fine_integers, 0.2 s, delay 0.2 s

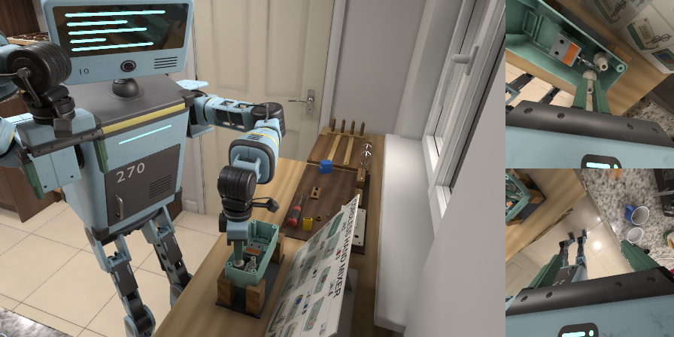R 328 -281 417, 0 0 -100, 0 -100 0, 110. L 501 -10 148, 0 1 -100, 66 -75 -1, 11. Base. Camera 940 -471 760, -56 66 -50, 75 66 2
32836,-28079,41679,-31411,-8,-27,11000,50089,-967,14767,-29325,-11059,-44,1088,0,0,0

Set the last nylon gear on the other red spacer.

32857,-28109,41664,-31410,-8,-27,11000,50080,-972,13350,-29332,-11059,-59,26,5,1,0
